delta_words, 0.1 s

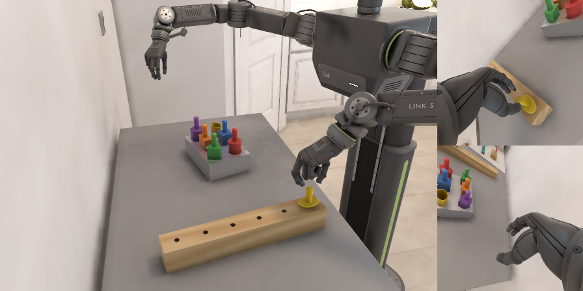R -222 371 1244, 0 100 0, -30 0 -95, 48, tips 13 9 105, 20 70 106, 5 70 105, -8 34 55, -18 33 50. L 198 475 695, 0 100 0, 100 0 7, 28, tips 13 -19 104, 20 -60 105, 6 -60 105, -9 -34 55, -18 -33 50. Base. Camera 610, -2 47 88, 100 4 0

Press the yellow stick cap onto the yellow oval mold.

R right 0 tipaway 0 open 1t500499500i500500500m500500500r500500500l500500500 L right 1 down 23 away 1 open 1t500500500i500501500r500500500l500500500 B500500500
